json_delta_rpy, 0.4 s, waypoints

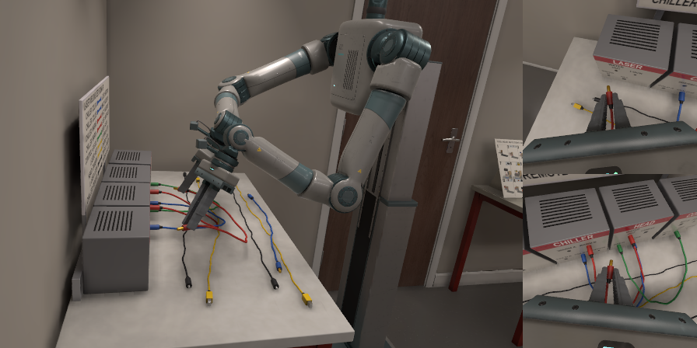R 647 34 148, 45 -22 -87, -42 -91 1, 14. L 651 311 148, 46 21 -87, 40 -92 -1, 14. Base. Camera 754 1287 598, -26 -92 -29, -96 24 11

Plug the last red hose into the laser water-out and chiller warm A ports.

{"right": {"position": {"x": 48.9, "y": 84.6, "z": -23.8}, "rotation": {"roll": 0.8, "pitch": -0.4, "yaw": 19.1}, "grip": 0.00}, "left": {"position": {"x": 43.0, "y": 14.8, "z": -23.8}, "rotation": {"roll": -0.4, "pitch": -0.3, "yaw": -17.7}, "grip": 0.00}, "base": {"forward": -0.1, "left": 0.3, "turn_left": 0.0}}
